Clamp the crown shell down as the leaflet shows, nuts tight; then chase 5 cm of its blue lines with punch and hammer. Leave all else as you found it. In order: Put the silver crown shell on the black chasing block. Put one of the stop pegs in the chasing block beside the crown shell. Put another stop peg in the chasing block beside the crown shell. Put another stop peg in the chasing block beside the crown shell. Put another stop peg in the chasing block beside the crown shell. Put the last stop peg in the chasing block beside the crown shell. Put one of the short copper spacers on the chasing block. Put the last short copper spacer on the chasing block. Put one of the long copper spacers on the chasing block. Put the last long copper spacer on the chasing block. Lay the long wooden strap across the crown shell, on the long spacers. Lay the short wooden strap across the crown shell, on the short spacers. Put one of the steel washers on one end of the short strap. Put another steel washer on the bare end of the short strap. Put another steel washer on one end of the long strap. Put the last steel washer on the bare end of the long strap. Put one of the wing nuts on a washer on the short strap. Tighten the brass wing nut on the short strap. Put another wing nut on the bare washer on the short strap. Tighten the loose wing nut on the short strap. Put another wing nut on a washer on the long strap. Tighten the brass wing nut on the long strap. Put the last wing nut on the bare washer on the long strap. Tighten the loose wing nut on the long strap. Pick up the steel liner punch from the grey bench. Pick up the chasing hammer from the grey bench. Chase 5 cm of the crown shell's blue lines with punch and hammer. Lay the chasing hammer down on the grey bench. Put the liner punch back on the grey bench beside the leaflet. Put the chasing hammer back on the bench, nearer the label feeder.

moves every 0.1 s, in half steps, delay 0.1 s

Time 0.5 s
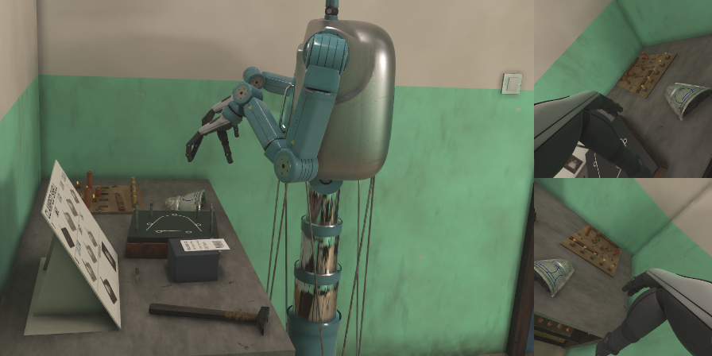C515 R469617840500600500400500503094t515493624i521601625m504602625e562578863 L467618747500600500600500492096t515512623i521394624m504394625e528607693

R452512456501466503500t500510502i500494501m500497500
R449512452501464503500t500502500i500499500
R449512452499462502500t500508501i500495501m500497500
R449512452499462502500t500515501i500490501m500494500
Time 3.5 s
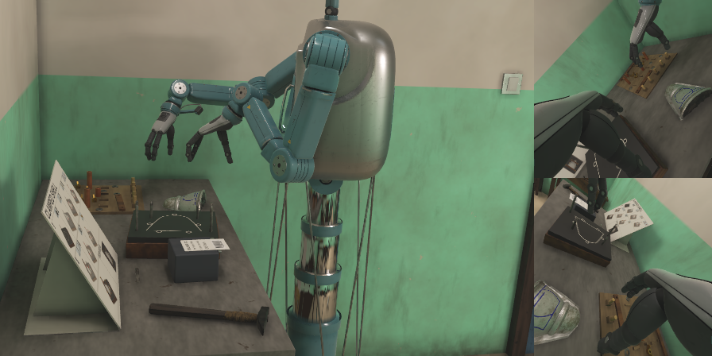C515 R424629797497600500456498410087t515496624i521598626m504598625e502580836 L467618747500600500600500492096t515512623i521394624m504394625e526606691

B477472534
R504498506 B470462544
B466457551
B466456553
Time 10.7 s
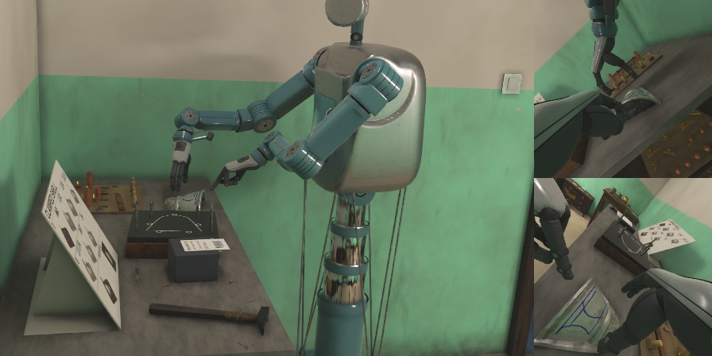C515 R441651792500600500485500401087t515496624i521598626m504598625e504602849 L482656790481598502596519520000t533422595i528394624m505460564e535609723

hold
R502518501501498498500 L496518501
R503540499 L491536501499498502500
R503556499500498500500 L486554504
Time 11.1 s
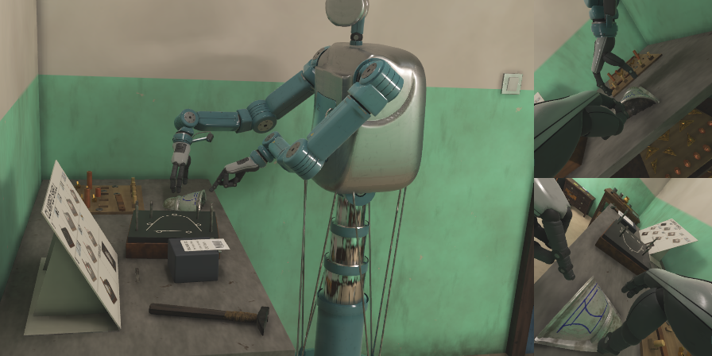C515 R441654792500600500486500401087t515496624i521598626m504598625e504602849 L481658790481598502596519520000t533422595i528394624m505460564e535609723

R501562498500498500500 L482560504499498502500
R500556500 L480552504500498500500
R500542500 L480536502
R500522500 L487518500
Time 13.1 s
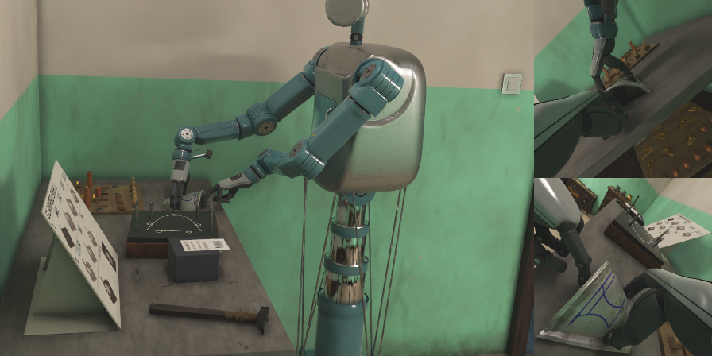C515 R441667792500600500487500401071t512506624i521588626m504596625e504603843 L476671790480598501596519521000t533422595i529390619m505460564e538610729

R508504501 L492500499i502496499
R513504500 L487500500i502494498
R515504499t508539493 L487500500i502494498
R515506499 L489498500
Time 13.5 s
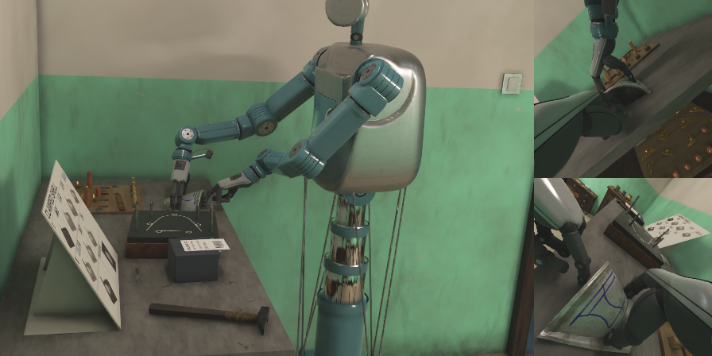C515 R441667792500600500487500401071t511506624i520589626m503596626e504604844 L476671791480598501596520521000t533422595i528393621m505460564e538610730

R515506499t511539493 L488500498
R515506499 L488500498
R518506498 L488502498i503487496
L488502498i504486495
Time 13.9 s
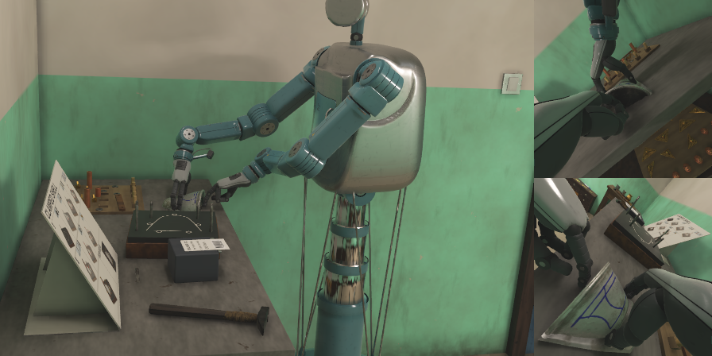C515 R442667792499600500487500401071t510506624i520589626m503596626e505604844 L475670791479598502596520521000t533422595i527397623m505460564e537610730

R518506498t508539493m501482498 L488502498
L486500497
Li505482494
Li504481493
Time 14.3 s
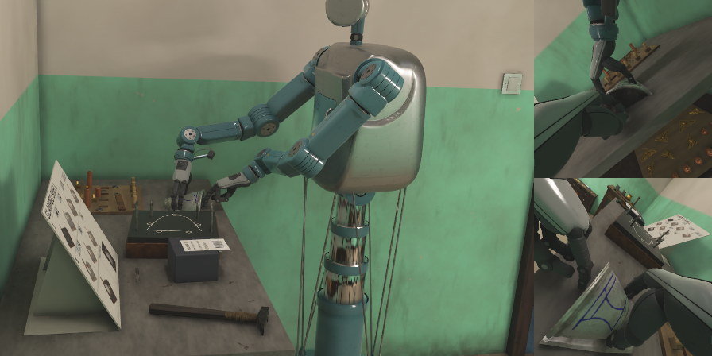C515 R442667792499600500487500401071t506507624i519589626m502596626e506605845 L475670791479598502596520521000t533422595i528400624m505460564e537610730

hold
Li504479491
Li504478491
R515496499 L489492494i504477490
R515480499t514539494 L487476495i504476490
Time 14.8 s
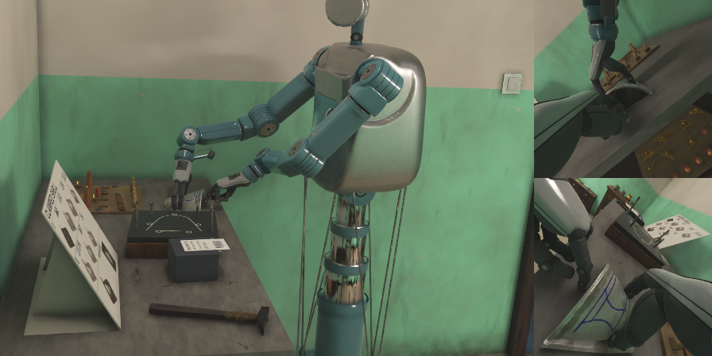C515 R442667792499600500486500401071t505507624i519589626m503596626e506605845 L475670791479598502596520521000t533422595i528400624m505460564e537610730

R515458499 L485452495i503475489
R516436497t512538494 L485428495i503474488
R516420497 L485412495i502472487
R515412499 L485404495i502470486
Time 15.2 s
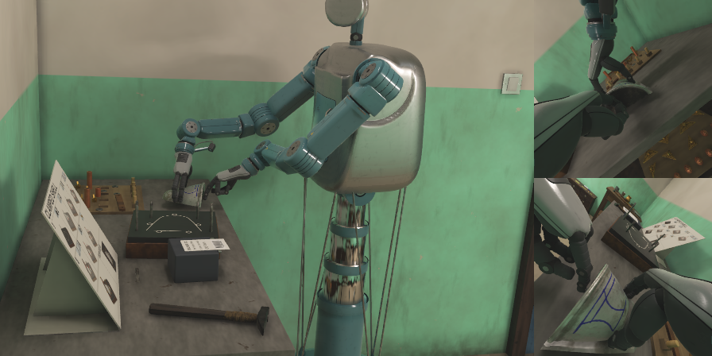C515 R443659792499600500487500401071t504507623i519589626m502597626e506604849 L475662791480598502596519520000t533422595i529400624m505460564e535609728

R515412499 L486404493i502469485
R516416497 L486408493
R516430497t515541490i501469495m501480497 L485422495i502469484
R506448500t510528489i500475493m501481497 L494446500i501487492
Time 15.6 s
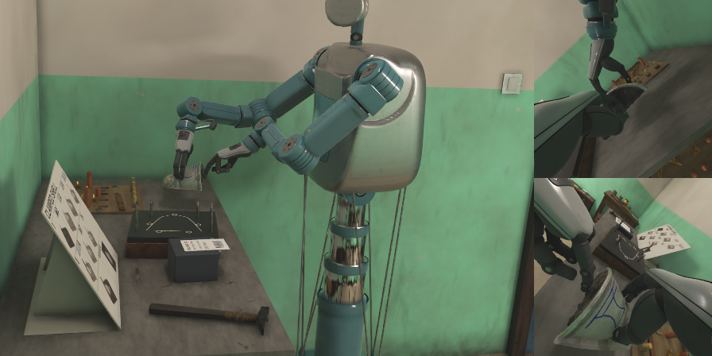C515 R443642792499600500486500401054t502517623i519586626m503585625e504601853 L474646791481598502596519520000t533422595i528397624m505460564e531605725

R502468501t504516493i500483494m501482497 L497468501i499512507
R500502500500500500500t499478510i501509504m500504503 L500502500i499518511
Rt499481510i501506504m500505504 Li499516509
Rt499487507i501504503m500500503 Li499509504
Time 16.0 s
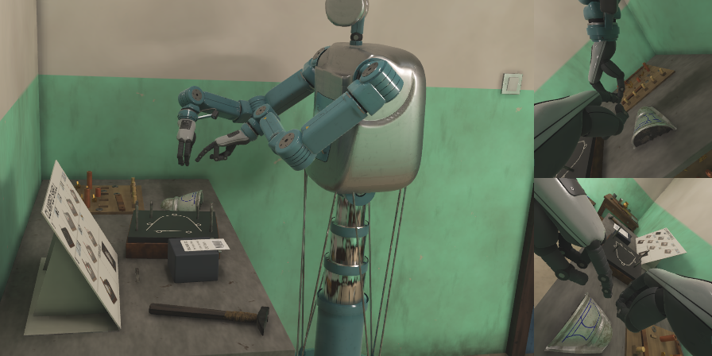C515 R445634792500600500487500401000t516548617i521559622m505564622e503599854 L472636791480598501596519521000t533422595i530381617m505460564e530603726

Rt500500502i500497501m500496501
Rt500504500i500495500m500495500
Rt500505500i500494500m500495500
Rt500504500i500494500m500494500
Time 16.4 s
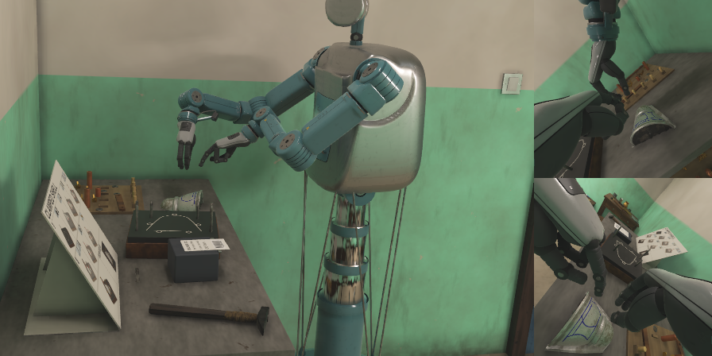C515 R445635792500600500487500401012t515536624i521561626m504565626e503600854 L473637791480598501596519521000t533422595i529390621m505460564e530604726

Rt500503500i500494500m500495500
hold
R496512499500498500500t500491500i500507500m500504500 L504512501e499498497
R491530497500496500500t500485500i500514500m500511500 L510532501500498500500e497498497
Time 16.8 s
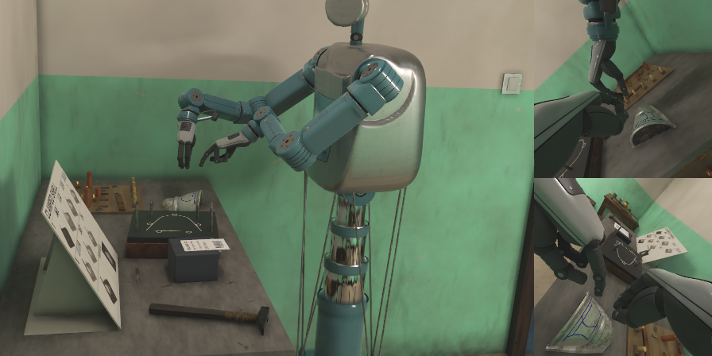C515 R445635792500600500487500401001t515540624i521554626m504558626e503600854 L473637791480598501596519521000t533422595i529390621m505460564e530604726

R485552495500494500500t500481500i500519500m500515500 L518556502500494500500e506506502
R480570491500492500500t500481500i500519500m500517500 L525576502500490500500e522520510
R480570491500492500500t500481500i500518500m500517500 L527574503500492500500e527524514
R483554494499494502500t500481500i500517500m500517500 L522560503500494500500e524518510
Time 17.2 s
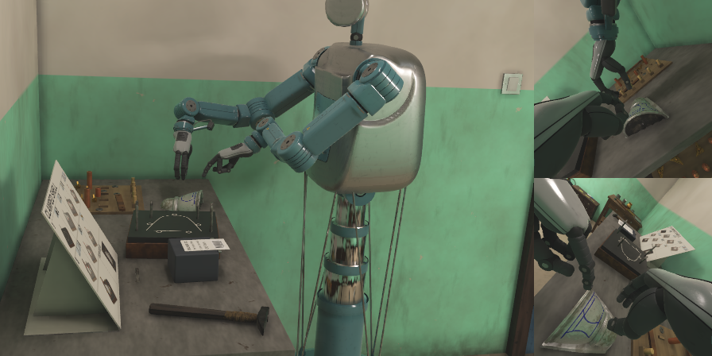C515 R442643791501600500491500400032t515524624i521571626m504571626e502600849 L475646791480598500595519524000t533422595i529390621m505460564e532605727

R491532497499496502500t500482500i500517500m500517500 L513536500
R496514499t500487500i500512500m500513500
Ri500507499 L502502501
L500500500
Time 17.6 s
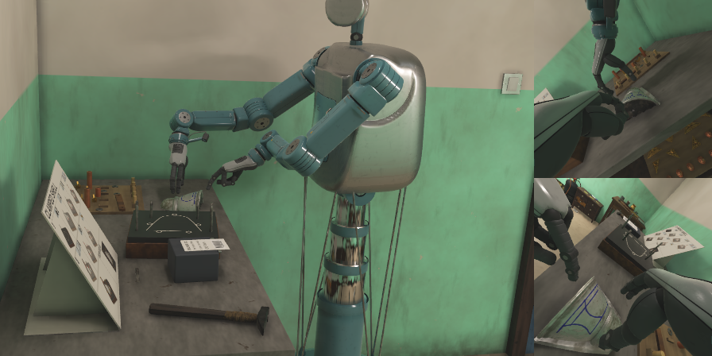C515 R440653789500600500495500400082t515498625i521596626m504595626e501600844 L479656791480598500594520528000t533422595i529390621m505460564e535608728

hold
hold
hold
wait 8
R500516500 L500516500
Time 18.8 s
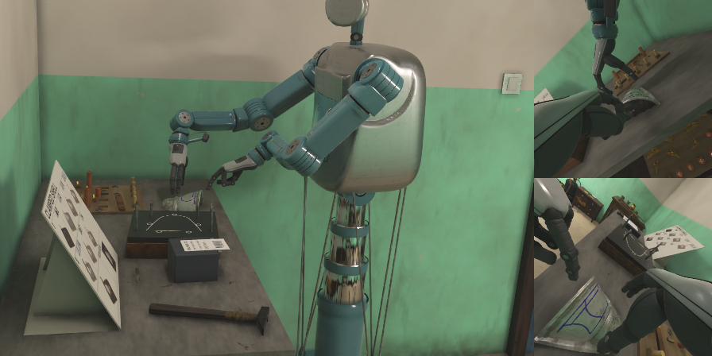C515 R440653790500600500495500400087t515496625i521598625m504598626e501600845 L479656791480598500594520528000t533422595i529390621m505460564e535608728

R500536500502502501500 L498536499501500498500
R500550500 L494554498
R500556500 L489562496
R500550500 L485554499
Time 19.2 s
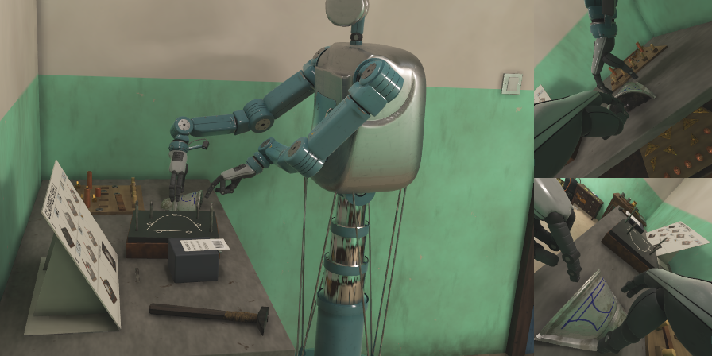C515 R439661790500600500494500400087t515496625i521598625m504598626e501600842 L478665791481598500594519528000t533422595i529390621m505460564e537609730

R500538500500500500500 L483536500
R500520500 L489516500
R500508500 L496506499
hold
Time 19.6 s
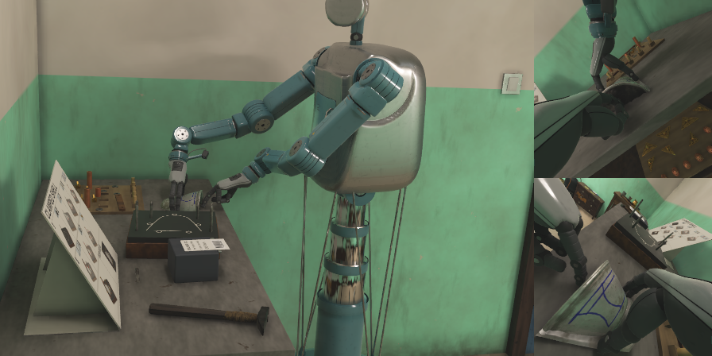C515 R440668790500600500494500400087t515496625i521598625m504598626e501601839 L476671791481598500594519528000t533422595i529391621m505460564e538609733

hold
Rm500500499 Li500499500
Rt500504499i500494500m500496499
Rt500504500m500495500
Rt500504500i500499500m500494500 Li500498499
Rt500501500m500494500
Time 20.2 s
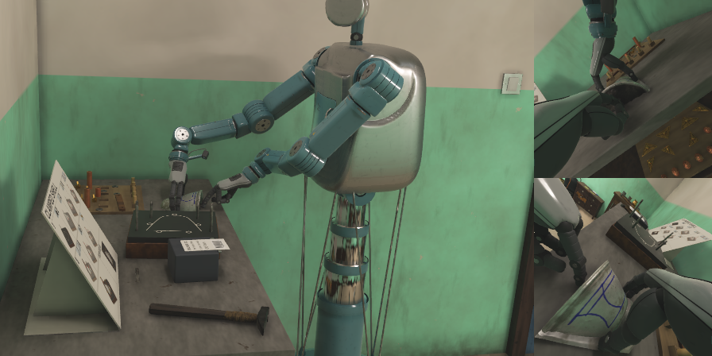C515 R440668789500600500494500400082t515499624i521596625m504595625e501601838 L476672791480598500594519528000t533422595i529391622m505460564e538609733

hold
Rt500508501i500493501m500497500
Rt501526500i499482501m500491500
Rt502542495i499471499m500485499 Li501498499
Rt504544493i499468498m500484499
Rt504544493i499467498m500483499
hold
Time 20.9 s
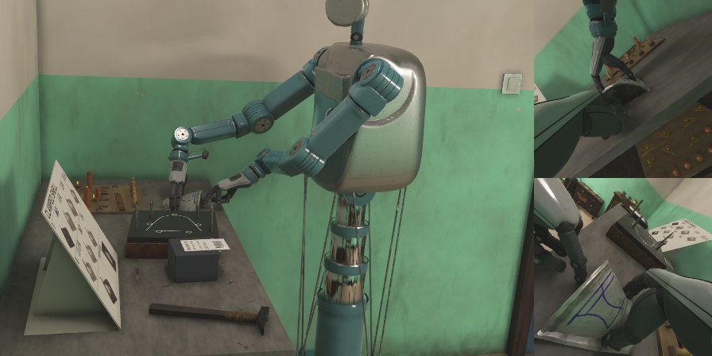C515 R440667790500600500494500400076t513504625i521595625m504594625e501601838 L476672791481598500594519528000t533422595i529391621m505460564e538609733

hold
Rt504542492i501477498m501479497
L498500499i500497499
R507504498 L494498500
